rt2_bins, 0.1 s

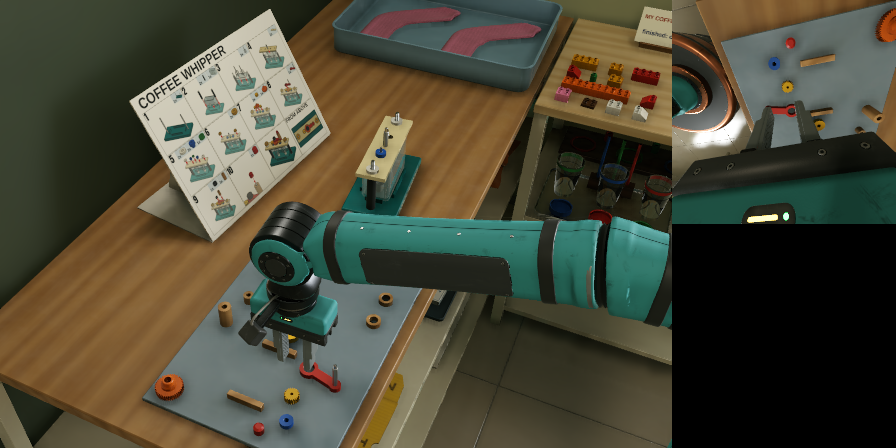R 579 -150 113, 0 -1 -100, 96 -29 0, 30. Camera 458 527 980, 7 -74 -67, -100 -10 1

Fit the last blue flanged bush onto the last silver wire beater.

0 129 135 118 128 128 128 185
